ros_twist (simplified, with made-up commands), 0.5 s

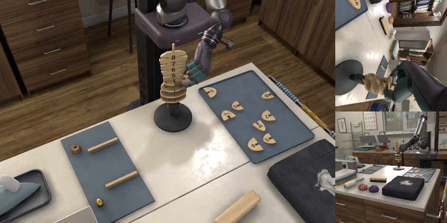R 460 -189 1085, -25 -71 -66, 95 -32 -1, 22, tips 16 20 124, 15 72 125, 6 43 69, -10 40 62, -21 40 56. Base. Camera 1203 -714 1950, -56 34 -75, 51 86 1

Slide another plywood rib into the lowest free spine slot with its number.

twist: {linear: {x: -0.001, y: -0.002, z: 0.004}, angular: {x: 0.09, y: -0.05, z: -0.01}}
gripper: {position: 0.008}
thumb: {thumb_x: -0.001, thumb_y: 0.002, thumb_z: -0.001}
index: {index_x: 0.000, index_y: 0.000, index_z: 0.000}
middle: {middle_x: 0.000, middle_y: 0.000, middle_z: -0.008}
ring: {ring_x: 0.000, ring_y: 0.001, ring_z: -0.009}
little: {little_x: -0.002, little_y: 0.002, little_z: -0.006}
cmd_vel: {linear: {x: 0.000, y: 0.000}, angular: {z: 0.000}}
